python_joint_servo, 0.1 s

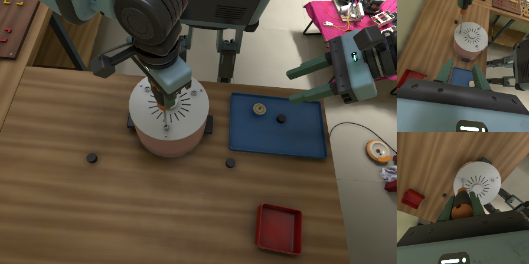R joints 143 25 -109 102 -63 80 116, 454 -89 292, 0 1 -100, -72 -69 0, 33. L joints 121 64 -86 117 127 -63 139, 425 165 323, 1 -71 -71, -100 -1 0, 46. Torso joints 448. Base. Camera 718 -31 730, -40 4 -92, -7 100 7
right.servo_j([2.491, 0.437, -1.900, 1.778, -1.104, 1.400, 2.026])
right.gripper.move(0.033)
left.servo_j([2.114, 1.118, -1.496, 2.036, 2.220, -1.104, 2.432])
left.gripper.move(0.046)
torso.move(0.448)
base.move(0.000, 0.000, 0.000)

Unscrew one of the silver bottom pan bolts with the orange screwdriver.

right.servo_j([2.531, 0.422, -1.954, 1.777, -1.067, 1.361, 2.252])
right.gripper.move(0.000)
left.servo_j([2.116, 1.118, -1.495, 2.037, 2.220, -1.105, 2.433])
